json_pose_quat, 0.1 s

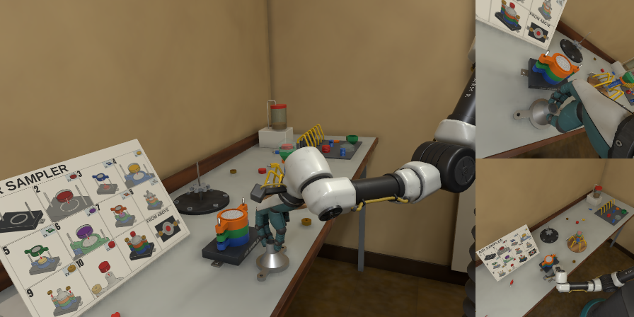R 524 -314 54, 0 0 -100, 15 -99 0, 16, tips 15 30 124, 25 63 126, 6 61 125, -9 40 60, -21 40 55. Base. Camera 836 325 461, -34 -90 -28, -92 37 -7
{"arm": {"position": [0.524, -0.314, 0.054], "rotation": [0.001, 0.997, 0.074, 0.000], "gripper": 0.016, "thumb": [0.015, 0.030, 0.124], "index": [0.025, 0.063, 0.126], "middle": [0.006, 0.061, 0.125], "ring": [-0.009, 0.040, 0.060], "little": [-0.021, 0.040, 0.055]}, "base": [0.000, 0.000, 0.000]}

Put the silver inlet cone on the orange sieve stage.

{"arm": {"position": [0.524, -0.315, 0.054], "rotation": [0.000, 0.997, 0.075, 0.000], "gripper": 0.002, "thumb": [0.017, 0.048, 0.118], "index": [0.022, 0.051, 0.122], "middle": [0.006, 0.052, 0.122], "ring": [-0.009, 0.040, 0.057], "little": [-0.021, 0.041, 0.053]}}
